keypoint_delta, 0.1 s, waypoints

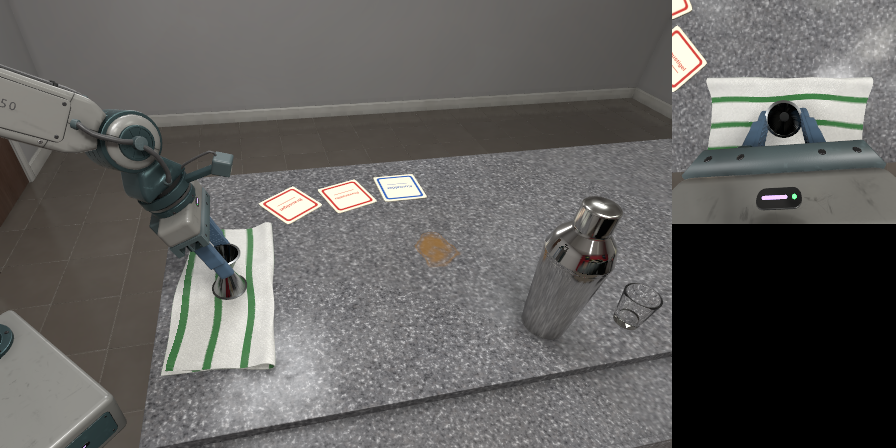R -158 450 474, 39 92 9, 21 0 -98, 43. Camera 518, 2 63 78, 100 -3 0

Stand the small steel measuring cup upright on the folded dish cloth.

R500502501495501521505500476
